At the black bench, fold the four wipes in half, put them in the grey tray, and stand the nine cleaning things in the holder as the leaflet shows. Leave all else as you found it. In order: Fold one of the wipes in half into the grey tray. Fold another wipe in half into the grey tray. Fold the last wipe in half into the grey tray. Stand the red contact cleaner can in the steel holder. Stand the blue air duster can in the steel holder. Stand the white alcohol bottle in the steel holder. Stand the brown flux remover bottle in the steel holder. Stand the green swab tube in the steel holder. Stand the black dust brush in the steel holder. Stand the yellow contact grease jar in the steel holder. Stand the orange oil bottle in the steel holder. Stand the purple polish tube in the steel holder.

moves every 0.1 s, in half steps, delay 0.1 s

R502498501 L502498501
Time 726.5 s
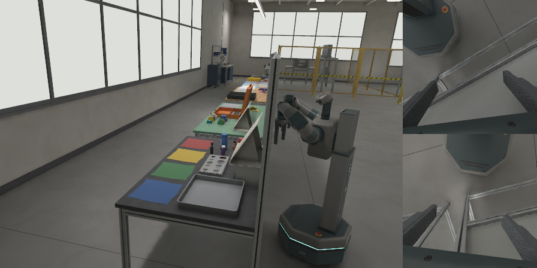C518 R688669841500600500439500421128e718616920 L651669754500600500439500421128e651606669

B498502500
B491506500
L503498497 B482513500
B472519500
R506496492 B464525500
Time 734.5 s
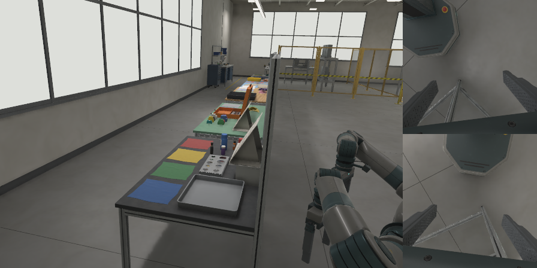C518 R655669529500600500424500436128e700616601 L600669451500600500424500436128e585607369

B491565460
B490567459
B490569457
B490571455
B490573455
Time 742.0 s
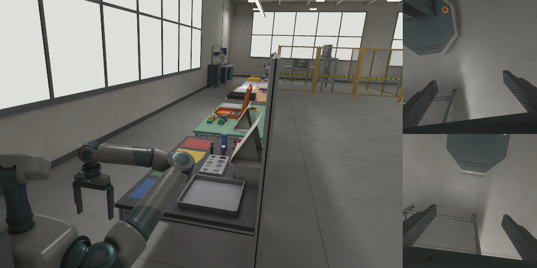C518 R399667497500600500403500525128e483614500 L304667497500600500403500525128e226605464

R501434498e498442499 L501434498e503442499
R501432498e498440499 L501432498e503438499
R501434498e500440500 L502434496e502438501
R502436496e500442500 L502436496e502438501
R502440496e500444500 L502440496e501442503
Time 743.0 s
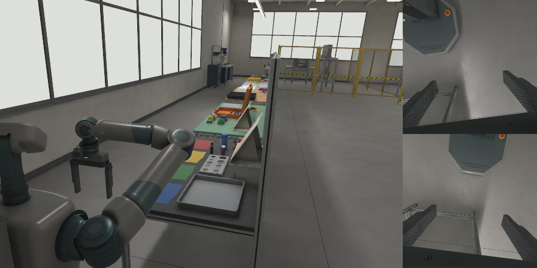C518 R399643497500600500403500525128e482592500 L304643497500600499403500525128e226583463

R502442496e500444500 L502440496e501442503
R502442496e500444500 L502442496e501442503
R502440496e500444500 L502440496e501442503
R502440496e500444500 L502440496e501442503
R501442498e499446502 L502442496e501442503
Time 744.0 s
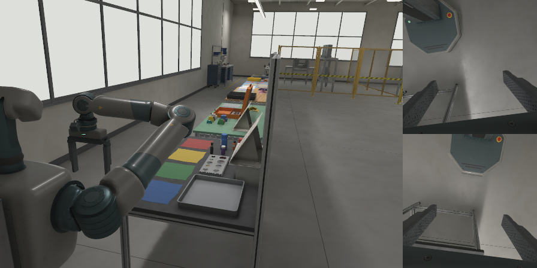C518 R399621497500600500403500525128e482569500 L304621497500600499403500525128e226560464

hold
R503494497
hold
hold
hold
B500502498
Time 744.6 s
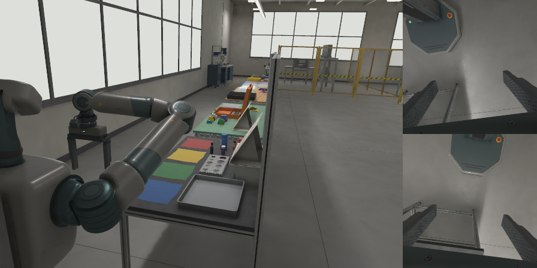C518 R399619497500600500403500525128e483566500 L304619497500600499403500525128e226557464

B500506495
B500510492
B500514489
B500518486
B500522483
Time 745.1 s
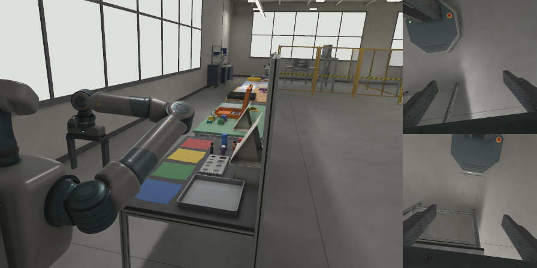C518 R397619497500600500404500528128e481566499 L302619500500600500404500528128e224557468

B500526480
B501530477
L501498498 B501533474
B501537471
B501540468
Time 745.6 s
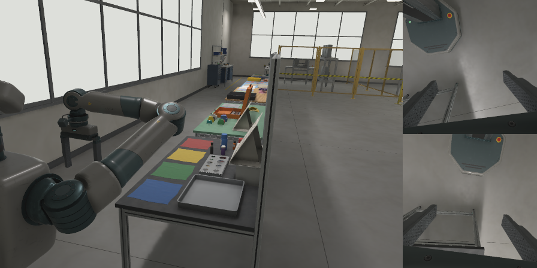C518 R390619499500600500407500536128e474566494 L295619510500600500407500536128e215557483

B501544465
B501547463
B501550461
B502552458
B502555456
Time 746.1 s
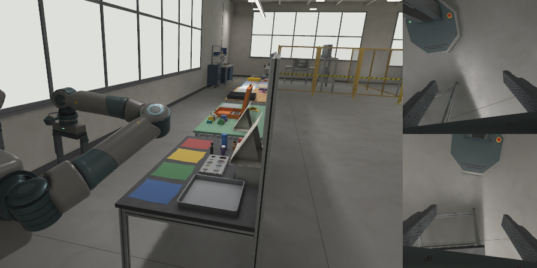C518 R378619503500600500412500548128e461566488 L286619527500600500412500548128e203556510

B502558454
B502561452
R499498497 B503563450
B503565449
B503567448
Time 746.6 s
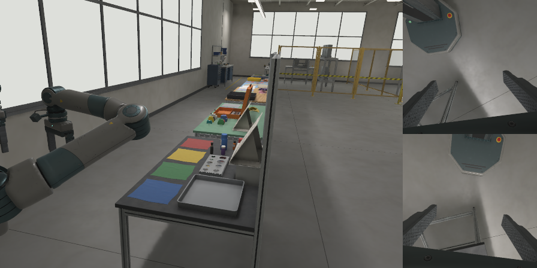C518 R365619512500600500422500562128e444566482 L278619551500600500422500562128e194556548

B503568446
B503569445
B503571444
B503572443
B504573442
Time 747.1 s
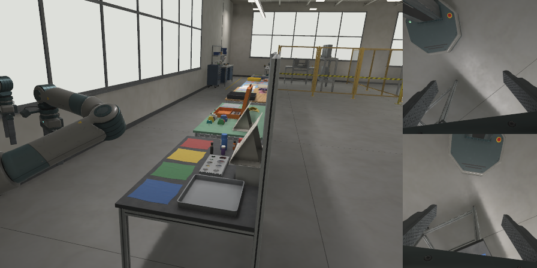C518 R351619524500600500436500577128e423566479 L274619579500600500436500577128e191556593

B504573442
B503573442
B503573442
B504574442
B504574442
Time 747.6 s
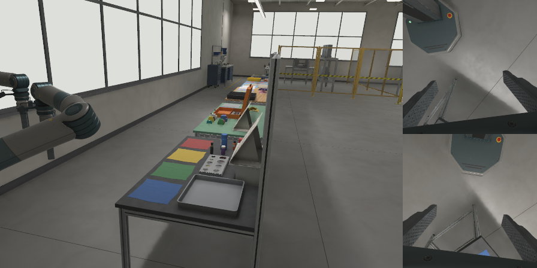C518 R339619539500600500454500589128e400566480 L275619610500600500454500589128e198556641

B503573442
B503571443
B503570444
B503570445
B503569446
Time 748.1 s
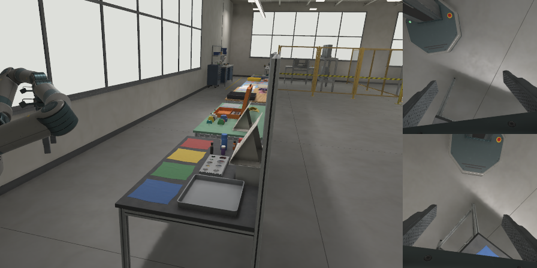C518 R331619557500600500473500596128e379566486 L284619639500600500473500596128e214556686

B503567447
B503564449
B503562451
B502560452
B502558454
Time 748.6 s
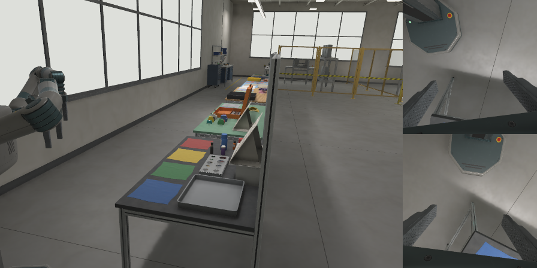C518 R328619574500600500492500600128e360566495 L296619664500600500492500600128e237556723

B502556456
B502553458
B501550460
B501547463
B501544466
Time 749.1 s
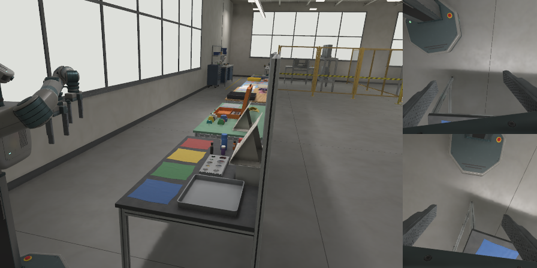C518 R327619588500600500507500600128e347566505 L310619682499600500507500600128e261556750

B501540468
B501536471
B501533474
B501530477
B500526480
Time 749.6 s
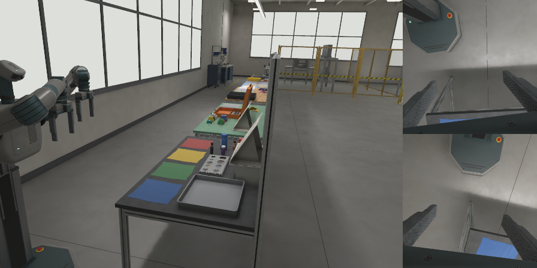C518 R328619598500600500518500598128e338566514 L321619693499600500518500598128e281556766

B500521483
B500517486
B500514489
B500510492
B500506495
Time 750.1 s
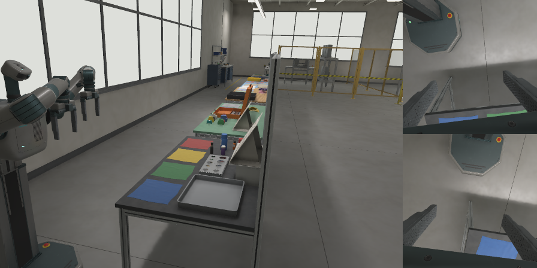C518 R328619602500600500523500597128e334566519 L327619698499600500523500597128e292556774

B501503498
B503504500
B507509500
B511516500
B515522500
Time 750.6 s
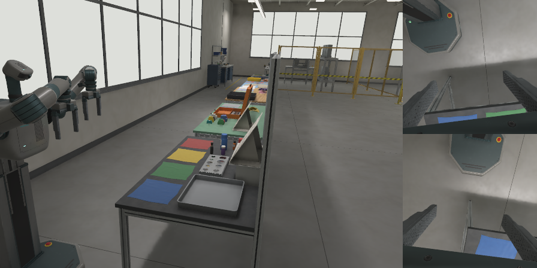C518 R330619604500600500524500597128e335566521 L329619699500600500524500597128e295556777

B520527500
B524533500
B527538501
B530543501
B534546500
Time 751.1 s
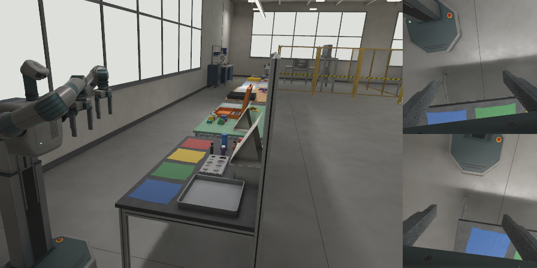C518 R346619618500600500524500597128e349566533 L345619713500600500524500597128e309556789

B537550500
B539553500
B541557500
B542558500
B543560501
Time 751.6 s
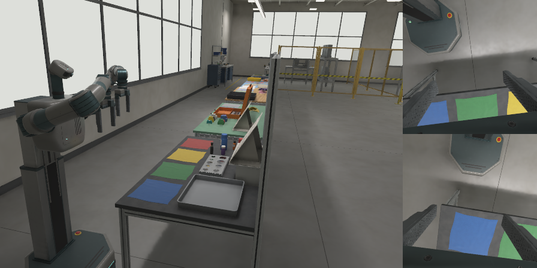C518 R373619640500600500524500597128e375566555 L371619735500600500524500597128e334556810

B543560501
B544561501
B543560500
B543559500
B541557500
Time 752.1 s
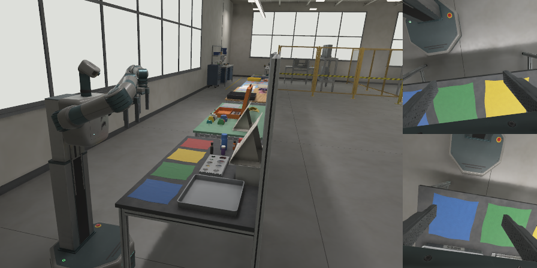C518 R402619666500600500524500597128e404566580 L401619761499600500524500597128e364556836

B540555501
B537552501
B535549501
B532545500
B529540500
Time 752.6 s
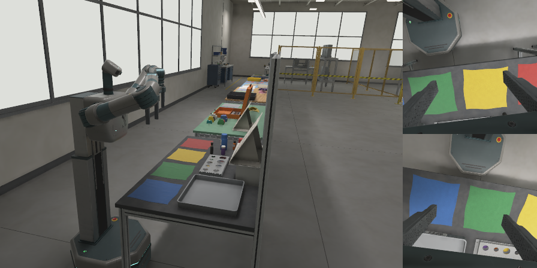C518 R428619689500600500523500597128e431566603 L427619784499600500523500597128e390556859

B526535500
B522530500
B518524500
B513518500
B509513500
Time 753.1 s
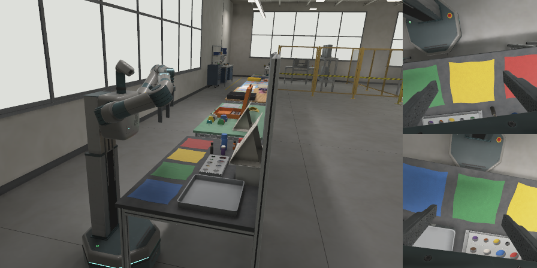C518 R444619702500600500523500597128e448566617 L442619797499600500523500597128e406556873

hold
hold
hold
hold
hold
